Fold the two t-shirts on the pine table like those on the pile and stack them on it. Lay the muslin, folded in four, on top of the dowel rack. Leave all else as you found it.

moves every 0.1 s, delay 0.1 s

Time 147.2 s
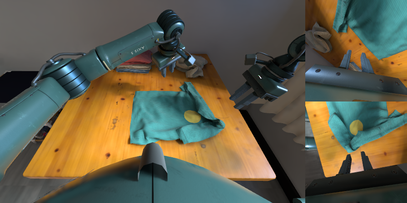C548 R571586328466594501501500600029e629537263 L513581367507594534419525447030e446548315 E500548

R492496508500500493500 L471499488492483499500
R492497508500500493500 L471500488492483499500
R492497508500500492500 L471501488492483499500e479498499
R491496509500500492500 L470501488492483499500e474490499
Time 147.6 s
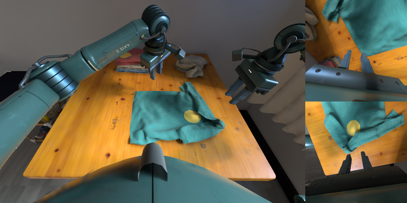C548 R568584331477597501501500600029e626535270 L500581362502597523436519425030e437550314 E500548

R491496509500500492500 L470500487492483499500e473485499
R492497508500500493500 L471500487492483499500e472485497
R491497509500500493500 L471499487492483499500e474486496
R491497509500500492500 L471499487492483499500e473486494
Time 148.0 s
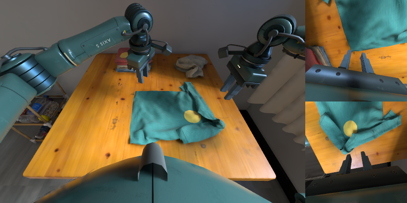C548 R564582335489599500501500600029e622533279 L488581356499599512458511410030e426545313 E500548

R491497509500500492500 L470500487492483499500e473486493
R492497507500500493500 L473501489492485499500e476494492
R495498505 L483500493495490499500
R498499502
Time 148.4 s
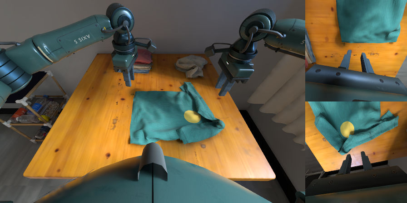C548 R560581339500600500501500600029e616531287 L476581351500600501481501402030e414541311 E500548

R500500500500500500500
hold
R498501500500500500510 L500502500500500500510
R486509503 L503514502500497500500
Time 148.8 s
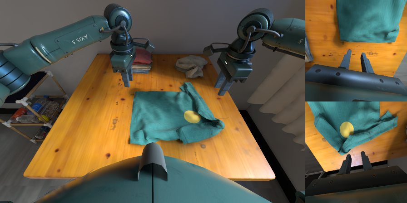C548 R560581339500600500501500600032e615531288 L475582351500600500482500402034e413541310 E500548

R473517506 L505526503500494500500
R467520508 L506532504500492500500
R467520508 L507533503500492500500
R469521507 L507533503500492500500
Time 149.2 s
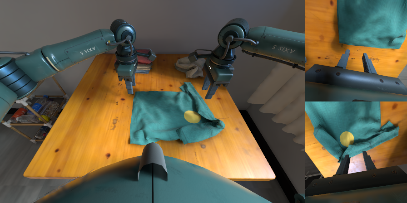C548 R549588341500600500501500600039e610533294 L477592352500600500491500400040e415545310 E500548

R473521506 L506532503500493500500
R481521504 L503530501
R491520502 L501528500
R496517500 L500523500
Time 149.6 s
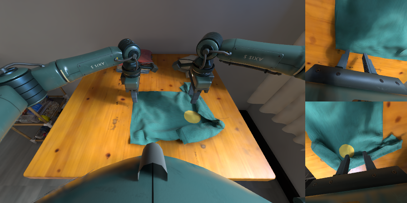C548 R539597343500600500501500600039e601537301 L479606353500600500499500400040e417552310 E500548

R498514500 L500518500
R499511500 L500513500
R500509500 L501510500
L500505500
